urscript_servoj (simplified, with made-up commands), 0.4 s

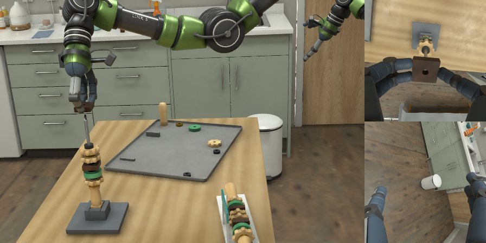R joints 6 -15 135 19 -97 30, 496 -230 240, 83 -12 -54, 38 -58 72, 126, tips 0 -75 146, 12 74 147, -12 74 147. L joints 64 50 61 -38 -95 -117, 318 851 297, 0 0 -100, -71 70 0, 33, tips 0 26 130, 12 -25 130, -12 -25 130. Torso joints 753. Base. Camera -695 1393 675, 72 -59 -35, -65 -76 -6
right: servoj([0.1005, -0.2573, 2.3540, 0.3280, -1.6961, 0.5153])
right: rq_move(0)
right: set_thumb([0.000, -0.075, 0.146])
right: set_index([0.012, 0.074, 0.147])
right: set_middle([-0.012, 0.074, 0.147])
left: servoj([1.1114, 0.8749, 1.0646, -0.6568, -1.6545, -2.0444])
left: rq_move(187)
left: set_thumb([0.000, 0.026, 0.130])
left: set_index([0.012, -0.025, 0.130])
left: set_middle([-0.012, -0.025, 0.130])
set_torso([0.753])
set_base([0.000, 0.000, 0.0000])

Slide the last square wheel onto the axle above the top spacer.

left: servoj([1.1109, 0.8641, 1.0157, -0.6613, -1.6271, -1.9838])
left: rq_move(217)
left: set_thumb([0.000, 0.020, 0.128])
left: set_index([0.012, -0.021, 0.129])
left: set_middle([-0.012, -0.021, 0.129])
set_base([0.000, 0.000, -0.0005])
